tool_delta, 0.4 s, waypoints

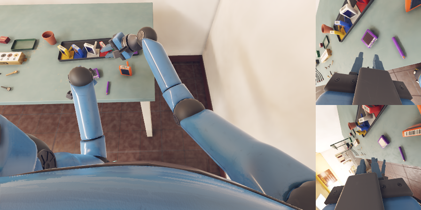R -226 544 537, -84 51 19, 46 85 -27, 20. L -334 642 468, -30 78 55, 63 60 -50, 32. Camera 733, 0 89 45, 100 0 0

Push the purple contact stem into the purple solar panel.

R500500500500500500500 L505544484492521452500
